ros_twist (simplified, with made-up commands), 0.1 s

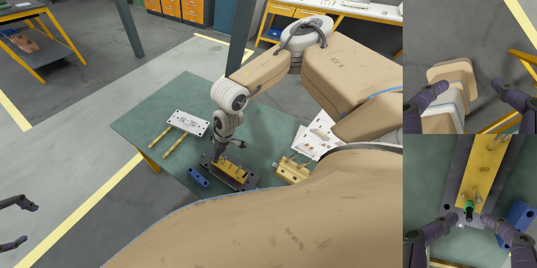R 282 -197 100, 1 1 -100, -71 70 0, 31, tips 0 -24 146, 0 23 147. L 289 418 171, 0 0 -100, 98 -18 0, 58, tips 0 38 145, 0 -37 146. Base. Head -24 56. Camera 81 -28 631, 51 -23 -83, -41 -91 0

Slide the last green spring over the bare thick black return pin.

right_twist: {linear: {x: 0.019, y: -0.034, z: 0.080}, angular: {x: 0.01, y: -0.02, z: -0.18}}
right_gripper: {position: 0.031}
right_thumb: {thumb_x: 0.000, thumb_y: 0.000, thumb_z: 0.000}
right_index: {index_x: 0.000, index_y: 0.000, index_z: 0.000}
left_twist: {linear: {x: 0.000, y: 0.000, z: 0.000}, angular: {x: 0.00, y: 0.00, z: 0.00}}
left_gripper: {position: 0.058}
left_thumb: {thumb_x: 0.000, thumb_y: 0.000, thumb_z: 0.000}
left_index: {index_x: 0.000, index_y: 0.000, index_z: 0.000}
cmd_vel: {linear: {x: 0.000, y: 0.000}, angular: {z: 0.00}}
head: {pan: 0.00, tilt: 0.00}
